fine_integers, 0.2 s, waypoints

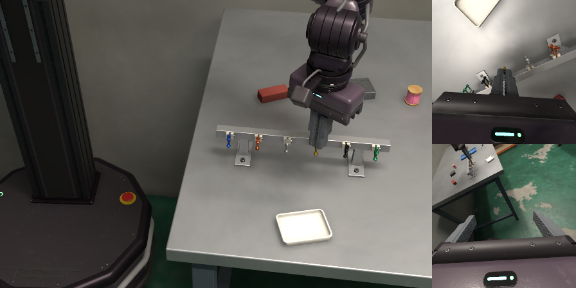R 432 -80 179, 9 85 -52, 92 -27 -28, 110. L 338 629 79, 0 0 -100, -62 -79 0, 3. Camera 1098 487 754, -74 -3 -67, -4 100 0
43238,-7992,17892,-18710,-11922,-7825,11000,33819,62903,7865,29693,-10261,5,308

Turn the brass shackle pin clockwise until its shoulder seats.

43248,-8037,17876,-18701,-11923,-7838,11000,33846,62877,7812,27172,-15739,-19,0
